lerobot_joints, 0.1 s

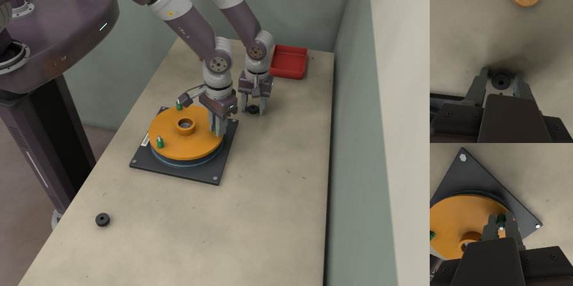R joints -20 55 23 63 0 40 -40, 523 -21 85, 0 -1 -100, 87 -50 0, 17. L joints -2 71 20 50 0 40 96, 570 171 12, 0 0 -100, 100 8 0, 46. Torso joints 832. Base. Camera 757 -650 737, -25 64 -73, 93 36 0
{"right_j1.pos": -20.0, "right_j2.pos": 54.9, "right_j3.pos": 22.8, "right_j4.pos": 62.9, "right_j5.pos": -0.5, "right_j6.pos": 39.6, "right_j7.pos": -39.6, "right_grip.pos": 18, "left_j1.pos": -2.0, "left_j2.pos": 70.5, "left_j3.pos": 19.9, "left_j4.pos": 49.7, "left_j5.pos": 0.2, "left_j6.pos": 39.8, "left_j7.pos": 96.4, "left_grip.pos": 49, "t1.pos": 831.9, "forward.pos": 0.0, "left.pos": 0.0, "turn_left.pos": 0.0}

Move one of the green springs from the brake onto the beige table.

{"right_j1.pos": -20.0, "right_j2.pos": 50.8, "right_j3.pos": 22.1, "right_j4.pos": 64.9, "right_j5.pos": -0.5, "right_j6.pos": 42.4, "right_j7.pos": -39.6, "right_grip.pos": 0, "left_j1.pos": -2.0, "left_j2.pos": 70.5, "left_j3.pos": 19.8, "left_j4.pos": 49.7, "left_j5.pos": 0.4, "left_j6.pos": 40.0, "left_j7.pos": 96.2, "left_grip.pos": 50, "t1.pos": 831.8, "forward.pos": 0.0, "left.pos": -0.1, "turn_left.pos": 0.0}
